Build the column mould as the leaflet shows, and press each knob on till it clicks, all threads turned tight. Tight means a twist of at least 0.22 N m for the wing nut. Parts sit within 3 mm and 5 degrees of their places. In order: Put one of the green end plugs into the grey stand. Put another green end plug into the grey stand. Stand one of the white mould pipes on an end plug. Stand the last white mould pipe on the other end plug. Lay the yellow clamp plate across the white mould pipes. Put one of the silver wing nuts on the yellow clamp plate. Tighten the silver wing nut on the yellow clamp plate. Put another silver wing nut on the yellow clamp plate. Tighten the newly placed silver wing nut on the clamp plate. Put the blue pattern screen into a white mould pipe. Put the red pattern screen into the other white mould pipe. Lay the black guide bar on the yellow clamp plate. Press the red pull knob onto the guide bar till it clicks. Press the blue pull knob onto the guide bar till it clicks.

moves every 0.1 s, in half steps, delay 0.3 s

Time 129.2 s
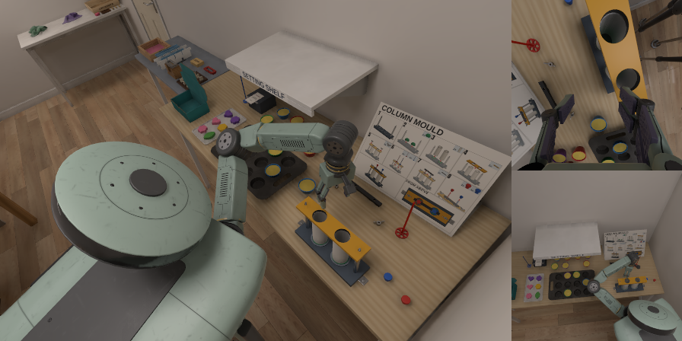C547 R532689389497600503401497483074e455657422

R521566590509554496500e475532512
R523566589508554494500
R524570586506550495500
R522574578505544496500
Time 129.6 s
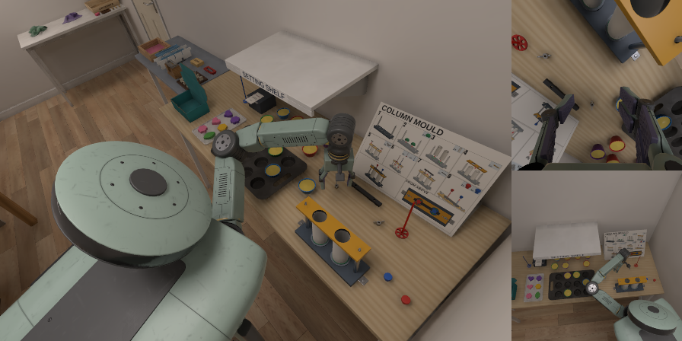C547 R536700409500600509403498522074e451662424

R518574560505532496500
R513566536503518496500
R507548514
hold
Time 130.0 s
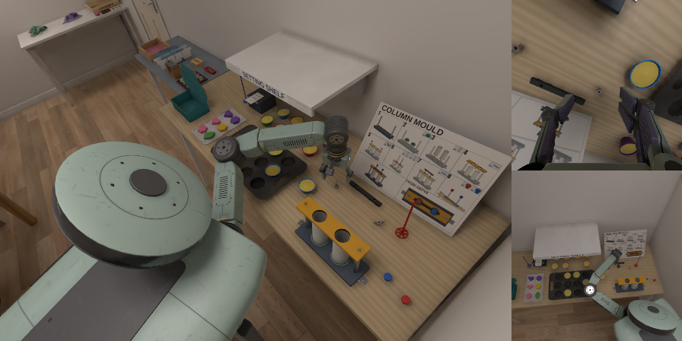C547 R541715426506599511415499553074e449673427

R500504500
hold
hold
R501504502500492500460
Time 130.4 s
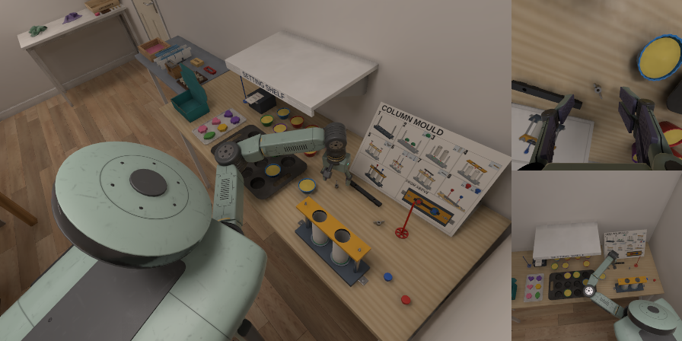C547 R542723429508599511418500557074e448677428

R501506502500484500460
R500508500500480500460
R500506500500480500463
R500508500500480500500
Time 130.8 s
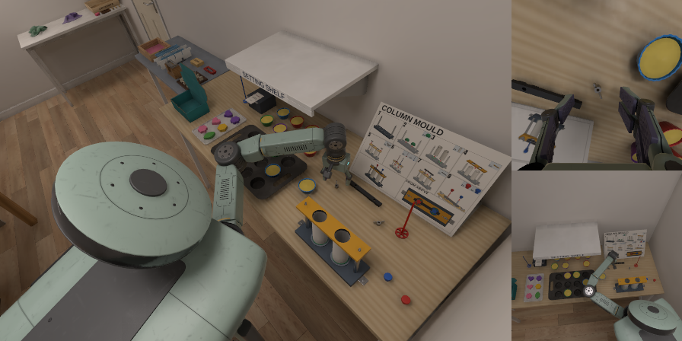C547 R542723429507599512416500554072e448677428

R501508502499480498500
R500508500499478498500
R498506501500478500500
R498506501500480500500
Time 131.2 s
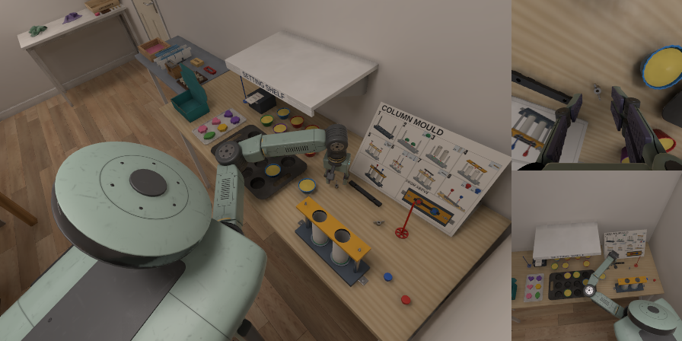C547 R542724429506599513409500542039e449677428

R501506502500480500500
R501508502500480500500
R501510502500480500500
R501520502500486500500
